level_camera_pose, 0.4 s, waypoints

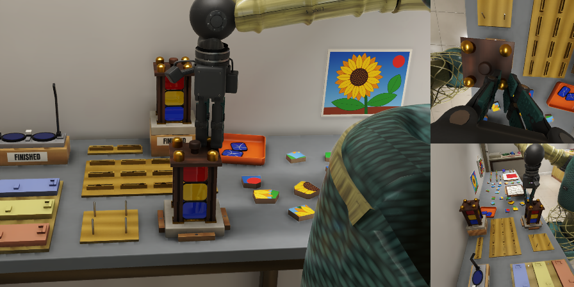R 5 452 1081, 0 100 0, 10 0 99, 16. Base. Camera 1426, 1 40 92, 100 -3 0
R501613520500600500510500599016 B500500500

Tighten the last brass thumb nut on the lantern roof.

R501613520500600500582500557009
